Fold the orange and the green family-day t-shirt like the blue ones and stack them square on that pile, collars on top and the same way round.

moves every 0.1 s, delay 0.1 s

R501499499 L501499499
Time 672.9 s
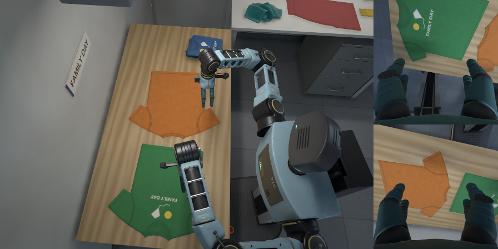C564 R522743410500600500510500401112t519434631i519566631m481566631r481434631e587721435 L501737315500600500490500599112t519566631i519434631m481434631r481566631e527693243

B500498500
B500494499
B500487497
B500480496
B500473495
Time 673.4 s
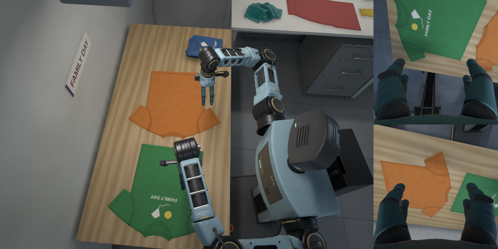C564 R523743413500600500510500400112t519434631i519566631m481566631r481434631e587721437 L500737318500600500490500600112t519566631i519434631m481434631r481566631e526693246

B500467494
B500462493
B499457492
B499452491
B499447490
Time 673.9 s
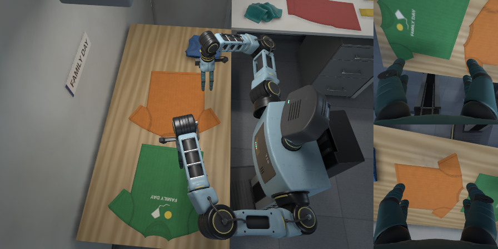C564 R523743435500600500507500400112t519434631i519566631m481566631r481434631e588721455 L499737340500600500493500600112t519566631i519434631m481434631r481566631e523693266

L502500500 B500444490
B500441489
B500439489
B499437488
B499437488
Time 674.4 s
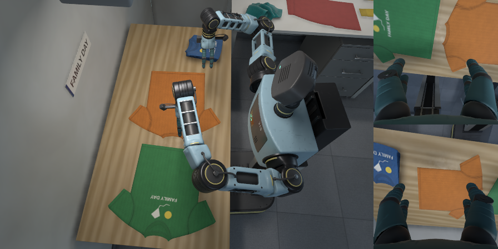C564 R526743468500600500503500400112t519434631i519566631m481566631r481434631e591721485 L498737375500600500497500600112t519566631i519434631m481434631r481566631e519693298

B499436488
B499437488
B499438489
B500440489
B500443489
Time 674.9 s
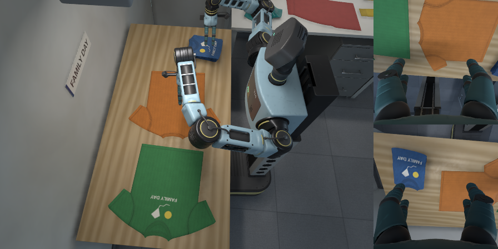C564 R530743505500600500499500400112t519434631i519566631m481566631r481434631e596721519 L498737412500600500501500600112t519566631i519434631m481434631r481566631e516693335

B500446490
B499450491
B499455492
B500460492
B500466493
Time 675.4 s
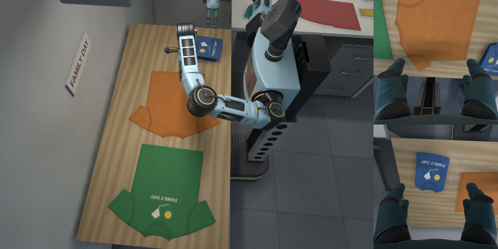C564 R535743534500600500495500400112t519434631i519566631m481566631r481434631e601721546 L500737443500600500504500600112t519566631i519434631m481434631r481566631e515693365

B500471494
B500478496
B500484497
B500491499
hold
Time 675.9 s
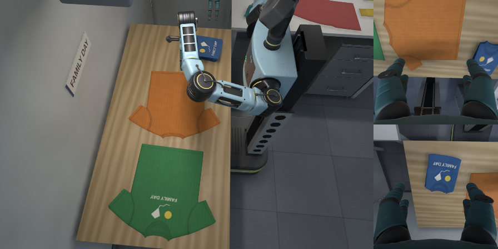C564 R537743547500600500494500400112t519434631i519566631m481566631r481434631e604721560 L501737457500600500506500600112t519566631i519434631m481434631r481566631e514693381

hold
hold
hold
hold
hold
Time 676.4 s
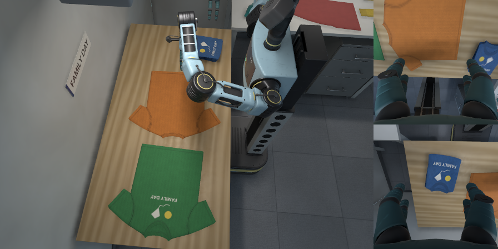C564 R537743547500600500494500400112t519434631i519566631m481566631r481434631e605721561 L500737456500600500506500600112t519566631i519434631m481434631r481566631e515693382

hold
hold
L503504493500499500500t500498500i500502500m500502500r500498500
L505508489500498499500t500495502i500507503m500507503r500492503
L507513485501496499500t500497500i500503500m500503500r500497500
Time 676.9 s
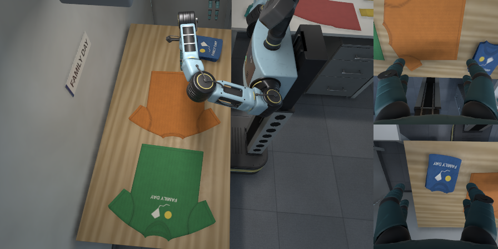C564 R537743547500600500494500400112t519434631i519566631m481566631r481434631e605721561 L501738456500600500506500600112t519565631i519435631m481435631r481565631e514693382

L508516482501495498500t500492502i500513503m500513503r500487503
L509518479501495498500t500498499i500501499m500501499r500499499
L510520478501494498500t500496501i500507502m500507502r500493502
L511521477501494498500t500487502i500520502m500520502r500480502
L513523476500494498500t500498499i500500498m500500498r500500498
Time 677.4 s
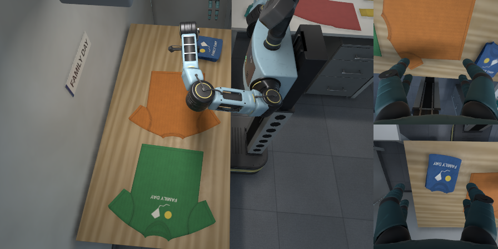C564 R537743547500600500494500400112t519434631i519566631m481566631r481434631e605721561 L504745449502600501499499600099t519558632i519443633m481443633r481556633e514696374

L514524475500493497500i500496497m500496497r500504497
L515526475500493497500t500503498i500493497m500493497r500507497
L516527475501492497500t500498499i500499498m500499498r500501498
L517527475501492497500i500503499m500503499r500497499
L518528475501492497500t500496500i500503500m500503500r500496500
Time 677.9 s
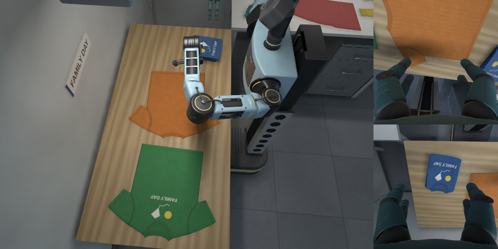C564 R537743547500600500494500400112t519434631i519566631m481566631r481434631e605721561 L509755440505600502489498599091t519554631i519446631m481446631r481554631e514701363

L519529475501492497500t500496500i500504500m500504500r500495500
L520530476501492497500t500496500i500505500m500505500r500495500
L521531476501492497500t500496500i500509500m500509500
L521531477501492497500t500496500i500504500m500504500r500495500
L522531478501492497500t500496500i500504500m500504500r500495500
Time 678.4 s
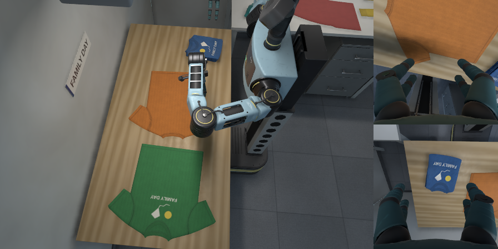C564 R537743547500600500494500400112t519434631i519566631m481566631r481434631e605721561 L516767430509600505478497598078t519548631i519453631m481453631r481548631e516707352

L522531480500492497500t500496500i500504500m500504500r500495500
L523531481500493497500t500490500r500495500
L523530482500493498500t500495500i500505500m500505500r500495500
L524530483500493498500t500496500i500510500m500510500r500495500e508511486
L525529484500493498500t500495500i500505500m500505500r500495500
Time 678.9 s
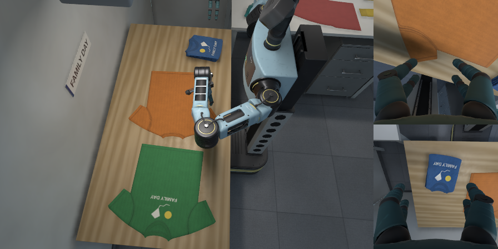C564 R537743547500600500494500400112t519434631i519566631m481566631r481434631e605721561 L525779423512599506468498595065t519539631i519459631m481459631r481541631e520713344

L526529485500494498500i500505500m500505500r500495500
L526528486500494498500t500495500i500505500m500505500r500495500
L525526487500494498500t500495500r500495500
L524525488500494498500t500495500i500505500m500505500r500495500
L523524489500495499500t500495500i500505500m500505500r500495500
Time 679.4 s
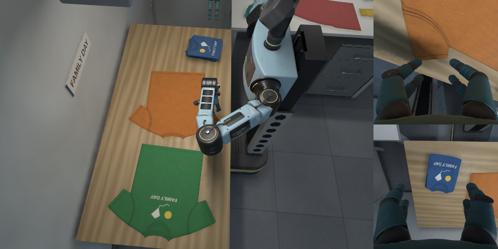C564 R537743547500600500494500400112t519434631i519566631m481566631r481434631e605721561 L535791418513599508460499591050t519533631i519467631m481467631r481534631e523718339

L522523491500495499500t500495500i500505500m500505500r500495500
L521521492500496499500t500495500i500505500m500505500r500495500
L519519493500496499500i500505500m500505500r500495500
L517516494500496499500t500495499i500507499m500507499r500493499
L512511495t500490497i500515496m500515496r500485496
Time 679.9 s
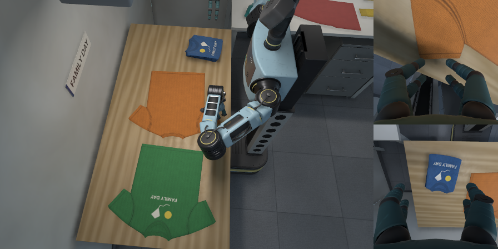C564 R537743547500600500494500400112t519434631i519566631m481566631r481434631e605721561 L543799415515599508454499589037t519526631i519473631m481473631r481528631e525724337

Lt500500499i500501500m500501500r500499500
Lt500503501
hold
L501500500r500503501
Li500498500m500498500
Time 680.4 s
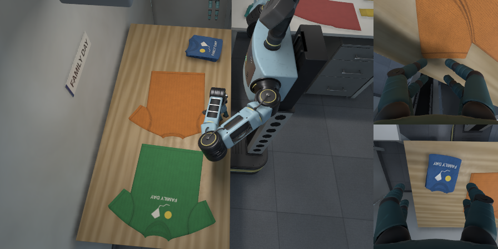C564 R537743547500600500494500400112t519434631i519566631m481566631r481434631e605721561 L545801414515599509452500588033t519525631i519476631m481476631r481525631e526725336

hold
R501501498
R500503497499501500500
R499506495497502500500e499506500
R497509492495503500500e497509500
R495512489494503500500e496513500
R493514485493503500500e492515499
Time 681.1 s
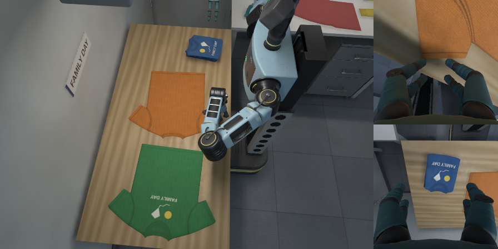C564 R537745546500600497492497400112t519434631i519566631m481566631r481434631e604722561 L545802414515599509452500588035t519526631i519475631m481475631r481525631e526726337

R491516481492503500500e491517499
R489518477491503500500e488521498
R487520472490503500500e487521498
R486521467489503500500e483522497
R484520462489502499500e479523497
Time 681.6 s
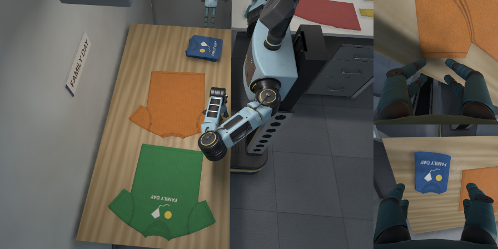C564 R533752539500599486488486402112t519434631i519566631m481566631r481434631e600729561 L545801414515599509452500588035t519526631i519475631m481475631r481525631e526725337

R482519457488501499500e475523496
R481517452489500498500e471521496
R481515448490498498500e467520495
R483513445491497498500e464517494
R485511443493496498500e461513493
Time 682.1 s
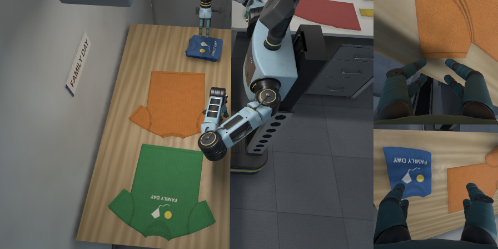C564 R525760522503596472486473405112t519434631i519566631m481566631r481434631e590737559 L545801414515599509452500588035t519526631i519475631m481475631r481525631e526725337

R487509442494495497500
R490507443497494497500e458504493
R493506445499494497500e458499493
R496506449502494497500e458493493
R500507455504494497500e460488493
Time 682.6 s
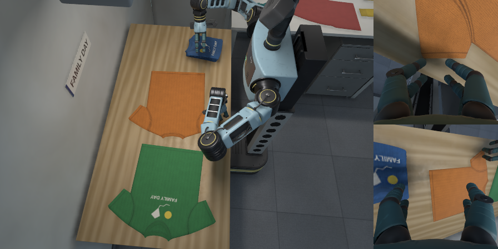C564 R520764500509594467491468406112t519434631i519566631m481566631r481434631e574740557 L545801414515599508452500588035t519526631i519475631m481475631r481525631e526725337

R503508462506495497500e463482494
R505509469508496497500e466480494
R505509476510497497500e468477494
R506509483511498498500e472476494
R506510489511499498500e476476494
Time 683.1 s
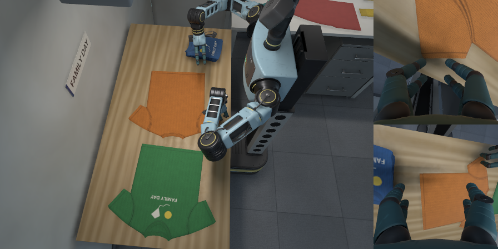C564 R521767485516596476496477403112t519434631i519566631m481566631r481434631e559734554 L545801414515599509452500588035t519526631i519475631m481475631r481525631e526726337

R506510494511500499500e481475496
R505509499511501499500e485476498
R504508502510501500500e488478498
R503507504509501500500e489481496
R503506504507501500500e492484497
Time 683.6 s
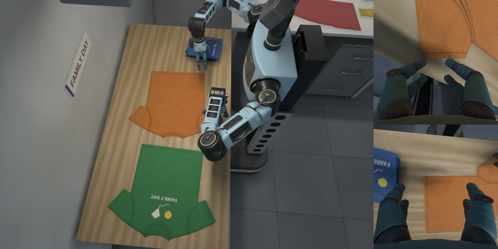C564 R522771483517598491496492400112t519434631i519566631m481566631r481434631e552725553 L545802414515599509452500588035t519526631i519475631m481475631r481525631e526726337

R502504504506501500500e494488498
Re496493498
hold
hold
R501500500
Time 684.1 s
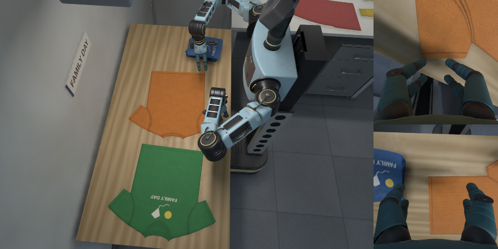C564 R523773484517598499495500400112t519434631i519566631m481566631r481434631e549720552 L545801414515599509452500588035t519526631i519475631m481475631r481525631e526725337

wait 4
R502499500
hold
hold
R502499499
hold
hold
hold
R501502500t500502501i500497501m500497501r500503501
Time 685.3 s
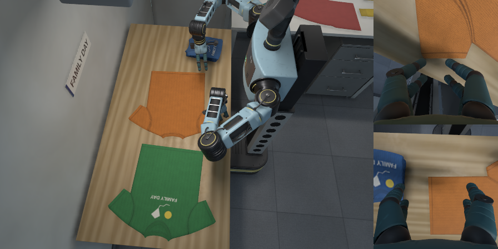C564 R523773484517598499495500400112t519434631i519566631m481566631r481434631e550720552 L545801414515599509452500588035t519526631i519475631m481475631r481525631e526725337

R502505500t500508503i500488504m500488504r500512504
R503508500t500504501i500494502m500494502r500506502
R503510500t500511503i500482504m500482504r500518504
R504511500t500500498i500502498m500502498r500498498
R504512500t500499498i500503497m500503497r500497497
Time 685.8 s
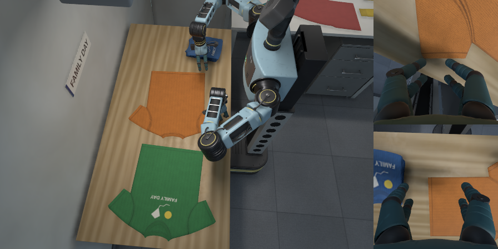C564 R524775484517598499495500400095t519443634i519554635m481554635r481446635e550721552 L545801414515599509452500588035t519526631i519475631m481475631r481525631e526725337

R504513500t500497497i500506496m500506496r500494496
R504514500t500507499i500496498m500496498r500504498
R504515500t500506501i500493501m500493501r500507501
R505515500t500514502i500479502m500479502r500521502
R505516500t500504499i500497499m500497499r500503499
